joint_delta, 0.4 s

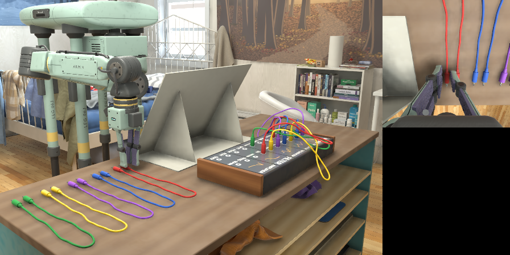R joints 99 105 -85 113 105 -89 14, 561 -296 31, 0 0 -100, -1 -100 0, 18. Torso joints 604. Base. Camera 1338 -927 368, -64 73 -24, 76 65 0

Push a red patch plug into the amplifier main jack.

R500492486504487510501493 B500500500
